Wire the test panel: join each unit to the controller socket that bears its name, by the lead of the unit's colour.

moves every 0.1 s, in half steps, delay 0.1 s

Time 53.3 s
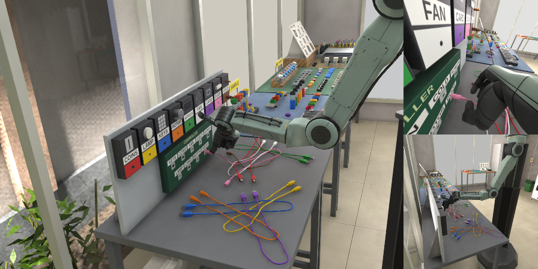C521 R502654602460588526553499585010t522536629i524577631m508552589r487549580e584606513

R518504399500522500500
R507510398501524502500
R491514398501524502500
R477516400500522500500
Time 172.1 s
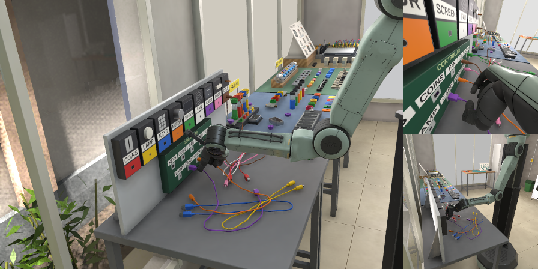C521 R490656571456587524543497590010t522536628i524577630m508552589r487548579e587609501

R515480496495450491500
R512482498495448488500
R509484498495448488500
R509486498497448490500
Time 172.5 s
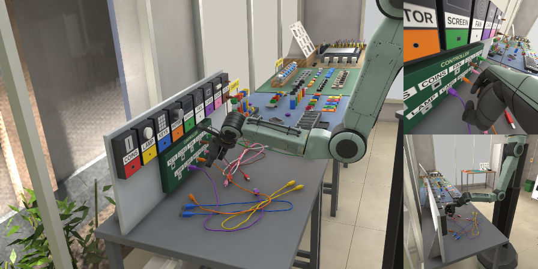C521 R492652569458590506510499599010t522536628i524577630m508552589r487548579e595611501

R509486498500448490500
R509486498501448489500
R509486498500446487500
R509486498501446489500
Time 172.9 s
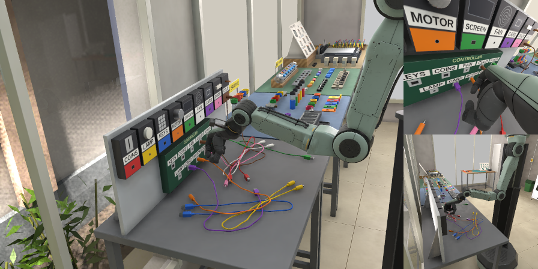C521 R495649568467594489470500595010t522536628i524577630m508552589r487548579e599612502

R507484499504446489500
R509484498505442488500
R510484497505440488500
R507484496507438486500
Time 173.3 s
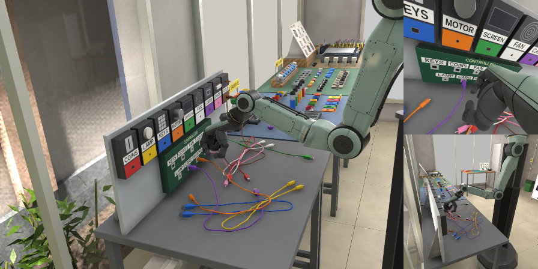C521 R497646567482597481433502574010t522536628i524577630m508552589r487548579e598611506

R504484499508434488500
R498484501510432490500
R493486504512436493500
R490488503511446494500
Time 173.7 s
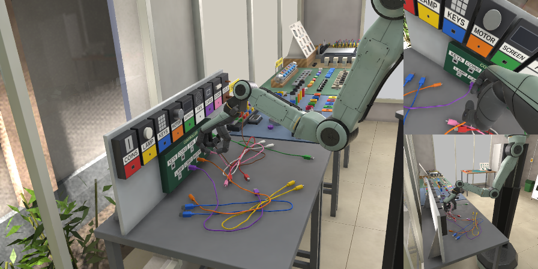C521 R498642567500599484406505533010t522536628i524577630m508552589r487548579e592608514

R493492504507462496500
R496494501503480497500
R498498501502492499500
hold
